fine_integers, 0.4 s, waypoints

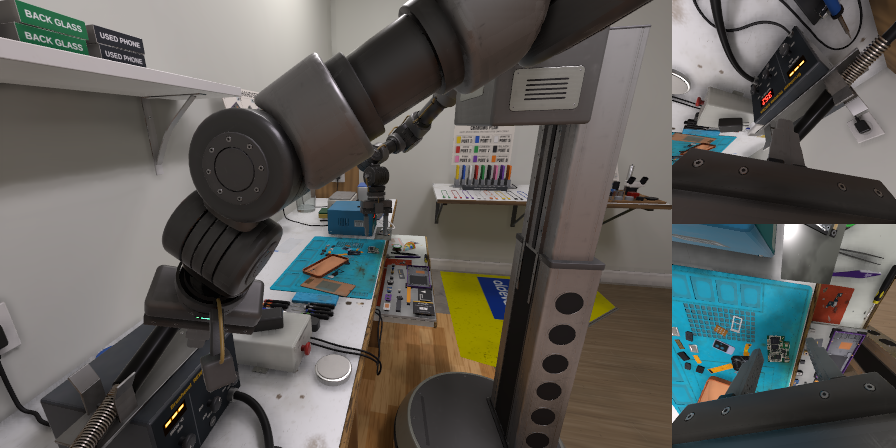R 364 -266 142, -1 14 -99, -96 -29 -3, 60. L 566 541 273, 50 -35 -79, 84 41 35, 0. Base. Camera 329 842 528, 16 -94 -30, -99 -16 -3
36414,-26621,14230,-24341,18089,1418,6000,56615,54098,27333,14290,20372,-25,0,0,0,0

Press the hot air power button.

36644,-25952,14502,-28894,10754,881,6000,52611,52724,19473,5669,22653,-247,33,5,2,-6
